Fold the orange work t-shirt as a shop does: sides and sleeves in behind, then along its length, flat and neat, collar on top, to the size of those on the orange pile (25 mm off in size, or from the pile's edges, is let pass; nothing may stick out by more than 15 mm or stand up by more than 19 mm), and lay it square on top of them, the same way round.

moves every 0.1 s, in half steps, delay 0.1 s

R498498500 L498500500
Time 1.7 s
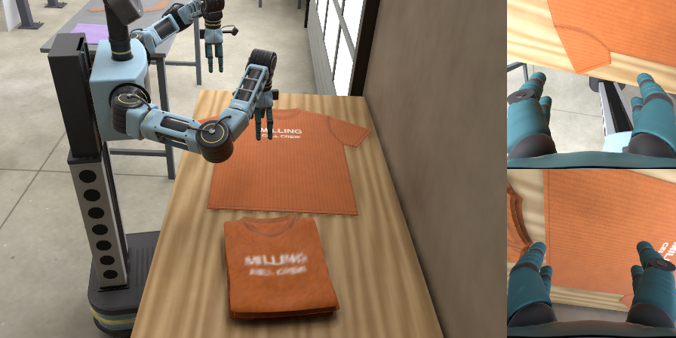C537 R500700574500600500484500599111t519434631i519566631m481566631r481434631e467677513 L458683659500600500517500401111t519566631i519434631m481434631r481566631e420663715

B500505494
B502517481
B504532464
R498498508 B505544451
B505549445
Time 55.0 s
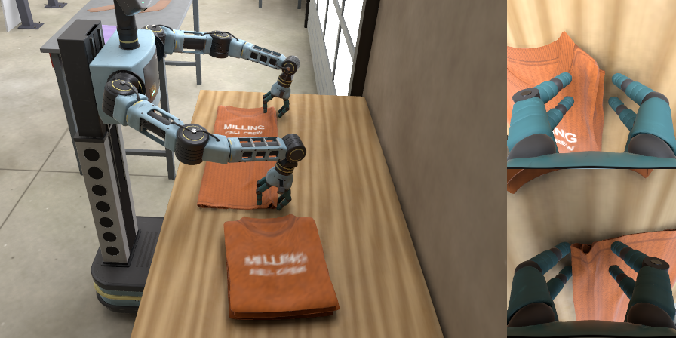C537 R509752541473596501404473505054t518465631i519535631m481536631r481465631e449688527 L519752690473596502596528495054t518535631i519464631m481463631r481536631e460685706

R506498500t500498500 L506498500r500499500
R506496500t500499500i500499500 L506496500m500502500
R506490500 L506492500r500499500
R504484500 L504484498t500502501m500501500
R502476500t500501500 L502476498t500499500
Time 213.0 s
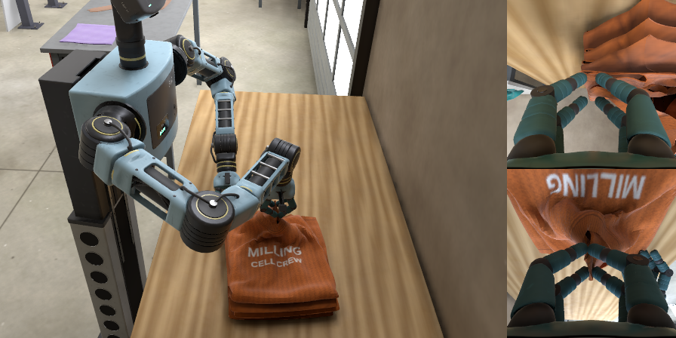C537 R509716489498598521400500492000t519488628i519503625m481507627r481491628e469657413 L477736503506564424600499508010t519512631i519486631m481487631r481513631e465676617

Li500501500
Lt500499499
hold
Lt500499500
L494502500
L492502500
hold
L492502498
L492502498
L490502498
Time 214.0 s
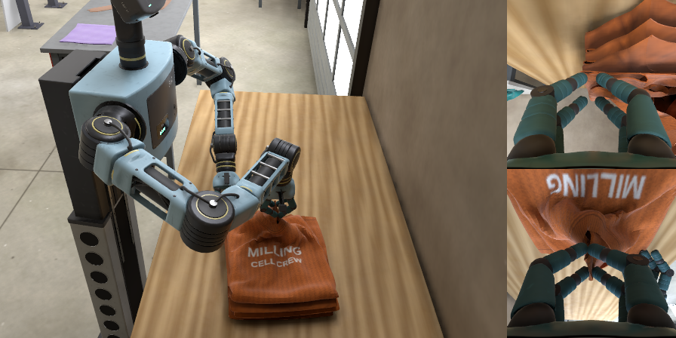C537 R509716489498598521400500492000t519488628i519503625m481507627r481491628e469657413 L476736503506564424600499508010t519513631i519487631m481487631r481513631e464676617

hold
hold
hold
L496496500t500501500i500498501m500497500r500503500
L496490500t500515500i500484500m500486500r500515500
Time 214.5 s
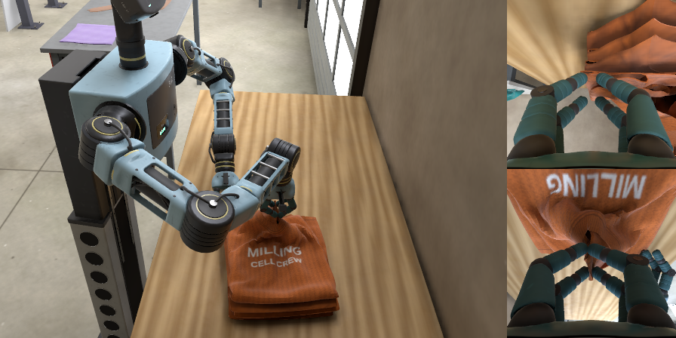C537 R509716489498598521400500492000t519488628i519503625m481507627r481491628e469657413 L476736503506564424600499508010t519513631i519487631m481487631r481513631e464676617

L496482502502500502500t500530499i500472500m500474500r500526500
L496476504t501546496i500464500m500465500r500535500
L498472510504500500500t500541498i500461499m500460499r500539499
L502474518504500500500t500526500i500469499m500467499r500533499
L508474532504500500500
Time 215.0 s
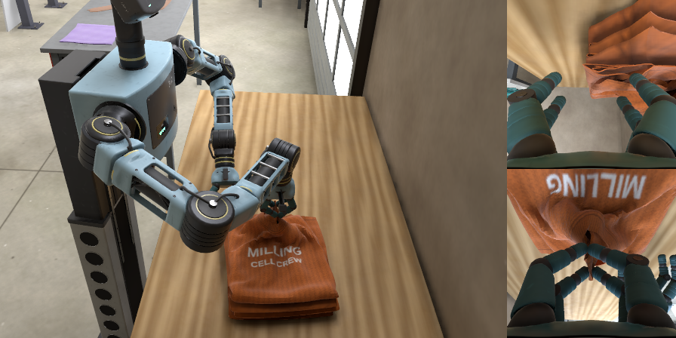C537 R509716489498598521400500492000t519488628i519503625m481507627r481491628e469657413 L475732504506566425600500508096t519561630i519448632m481449632r481551632e464675618

L511478544504500500500i500490499m500490499
L513480552504500500500
L515482554506500500500
L519482552506500500500
L519484548506500500500
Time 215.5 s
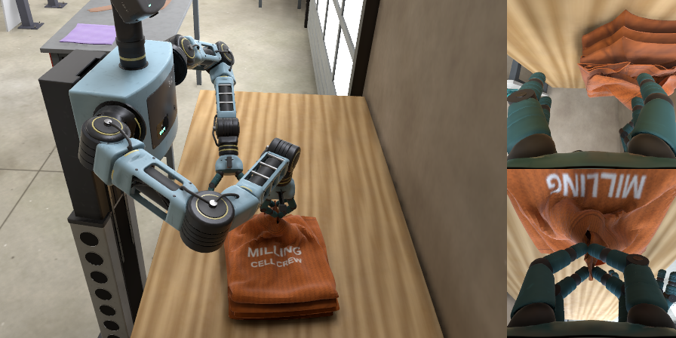C537 R509716489498598521400500492000t519488628i519503625m481507627r481491628e469657413 L478728514506568427600500508111t519566631i519433631m481433631r481567631e463665624

L519484544
L521486542504500502500
L524486540504500502500
L528486540506500500500
L530486540506500500500
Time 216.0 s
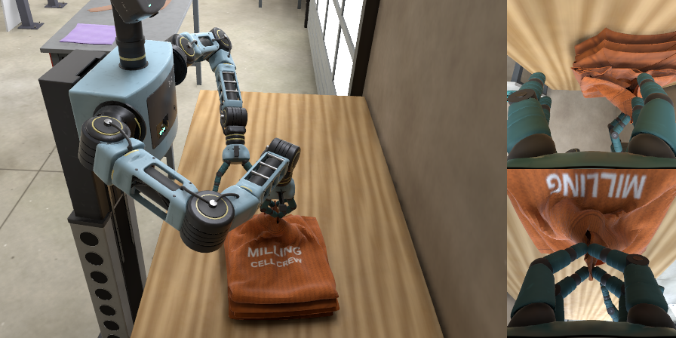C537 R509716489498598521400500492000t519488628i519503625m481507627r481491628e469657413 L483725523505571429600501508111t519566631i519433631m481433631r481567631e460655629

L532486540506500500500
L534488540506500500500
L536488538
L538490538506500500500
L538490538
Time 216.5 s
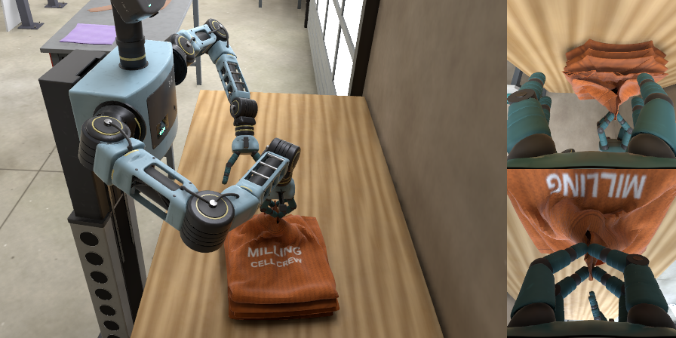C537 R509716489498598521400500492000t519488628i519503625m481507627r481491628e469657413 L491722533505574433600500508111t519566631i519433631m481433631r481567631e457648631

L540492536506500500500
L538494532
L536494528504500500500
L530496524504500500500
L524496516
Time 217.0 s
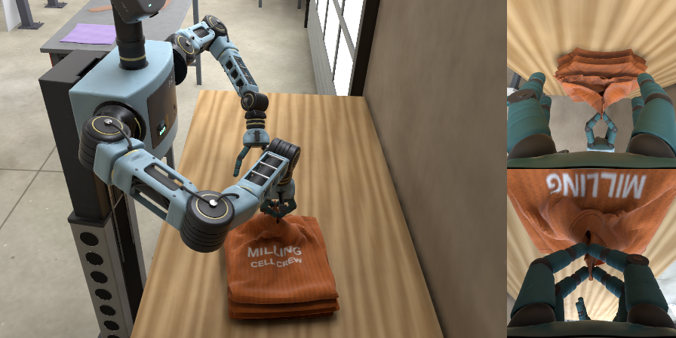C537 R509716489498598521400500492000t519488628i519503625m481507627r481491628e469657413 L499721539505576435600501508111t519566631i519433631m481434631r481567631e457646632

L516498512
L508498506502500500500
hold
hold
hold
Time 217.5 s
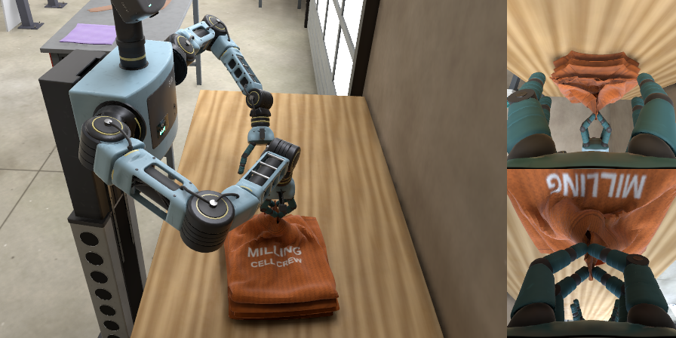C537 R509716489498598521400500492000t519488628i519503625m481507627r481491628e469657413 L502721542505577436600501508111t519566631i519433631m481434631r481567631e457646632

hold
R498500504498500500500
R496502508496500500500
R496504516494500500500
R496506522490500498500
R496508528488500498500
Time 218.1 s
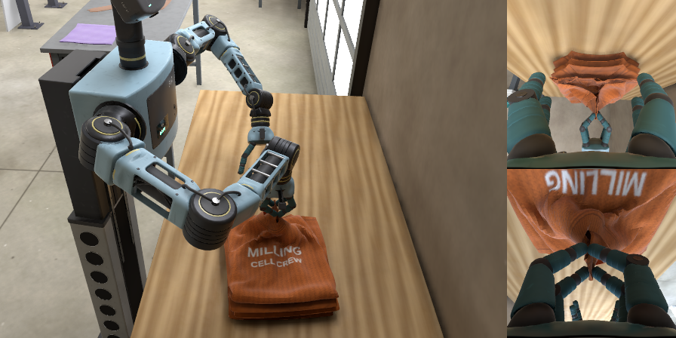C537 R509716491498598519400499492000t519488628i519503625m481507627r481491628e470657415 L502721542505577436600501508111t519566631i519433631m481434631r481567631e457646632

R496512532486500498500
R494514532486500498500
R496516530486500498500
R494518528486500498500
R494520526486500498500
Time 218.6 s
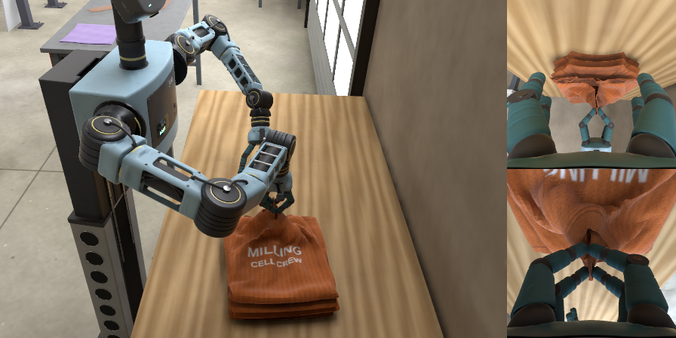C537 R509719497499600509400500492000t519488628i519503625m481507627r481491628e475657423 L502721542505577436600501508111t519566631i519433631m481434631r481567631e457646632

R496520526486500498500
R496522524486500498500
R496526522486500498500
R496528522486500498500
R496528520486500498500
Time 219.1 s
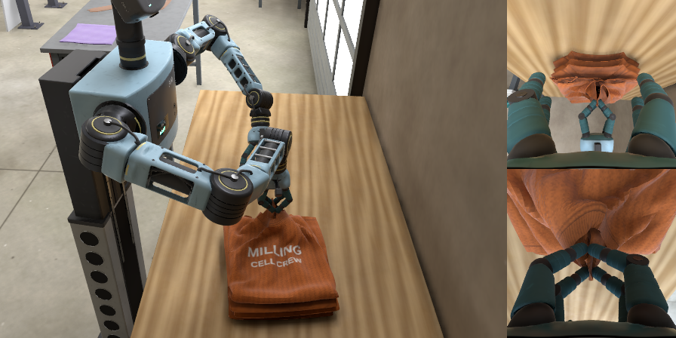C537 R509724502500600498400500492000t519488628i519503625m481507627r481491628e478658433 L502721542505577436600501508111t519566631i519433631m481434631r481567631e457646632

R496526516488500498500
R496522512490500498500
R496516508
R496508504496500500500
R498504500
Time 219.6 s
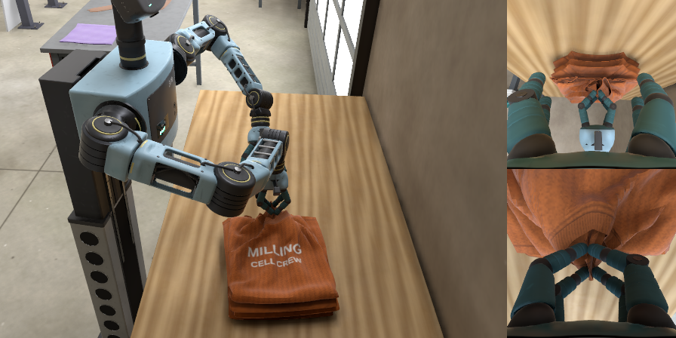C537 R508729506501600490400500492000t519488628i519503625m481507627r481491628e479659441 L502721542505577436600501508111t519566631i519433631m481433631r481567631e457646632

hold
hold
hold
Ri500472479 L502498498t500495500i500505500m500505500r500494500
Rt500518491i500479486m500474483r500527482 L506498496502500500500
Rt500504499i500499499m500494497r500508496 L512498492504500500500t500495500i500505500m500505500
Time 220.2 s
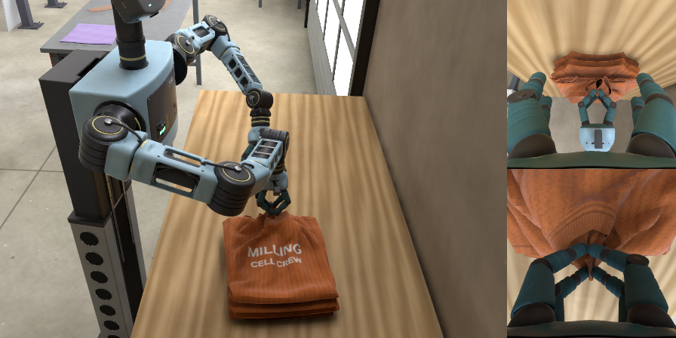C537 R508730506500599490400500492000t519488628i519503625m481507627r481491628e479660442 L502721542505577436600501508111t519564631i519436631m481436631r481564631e457646632

R498498500t500492502i500516505m500512503r500490502 L518498490506500500500t500495500i500505500m500505500r500495500
Rt500490503i500519506m500515504r500487503 L522498488506500500500t500495500i500505500m500505500r500495500
R498498502t500488504i500521506m500517504r500485504 L526498488508500500500t500495500i500505500m500505500r500495500
Rt500494502i500510503m500510502r500491502 L526498490508500500500t500495500i500504500m500505500r500496500
R496496502t500499501i500503501m500503501r500497501 L526498488508500500500t500495500i500504500m500504500r500496500
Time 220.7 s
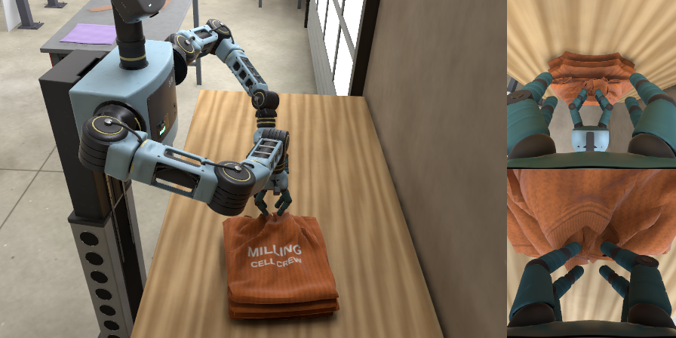C537 R508730506500599490400500492027t519478631i519521631m481521631r481479631e479659442 L507721540504579439600501508096t519556631i519443631m481443631r481556631e460649630

R496492502 L526498488508500500500t500495500i500504500m500504500r500496500
R496486504m500499500 L526498488508500500500t500495500i500504500m500504500r500496500
R498478504 L526498488t500495500i500504500m500504500r500496500e528508484
R498472504 L526498488506500500500t500495500i500504500m500505500r500496500
R496466504 L524500490508498500500t500495500i500504500r500496500
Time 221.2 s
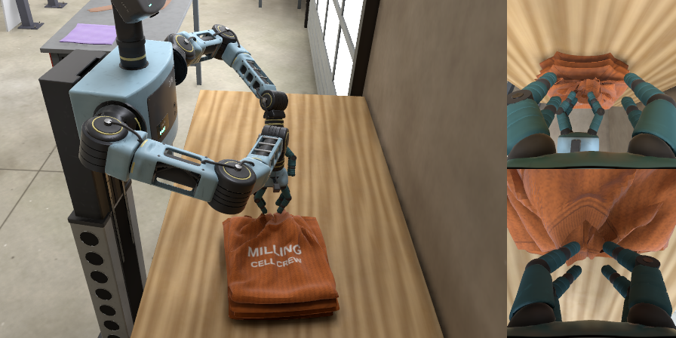C537 R508727507500599490400500492027t519478632i519522632m481522631r481478631e479659442 L513721538503582443600501508084t519548631i519448631m481449631r481551631e465652627

R492466502 L522500490508500500500t500495500i500504500m500505500r500495500
R490466500 L518498492t500495500i500504500m500505500r500495500
R488468498 L512498492504500498500t500495500i500504500m500505500r500495500
R490478498 L506498496t500495500i500504500m500505500r500495500
Lt500495500i500505500m500505500r500495500
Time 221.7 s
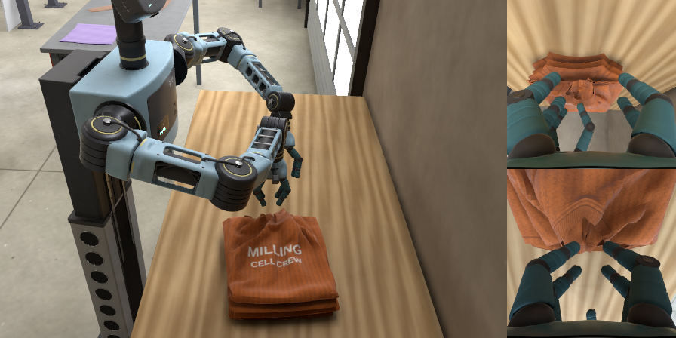C537 R507720507501599490400500492027t519478632i519522632m481522631r481478631e480656442 L517721537504584447600501508071t519541631i519454631m481455631r481545631e470653624

Lt500495500m500505500r500495500
Lt500495500i500505500m500505500r500495500
Lt500495500i500505500m500505500r500495500
Lt500495500i500505500m500505500r500495500
Lt500495500i500505500m500505500r500495500
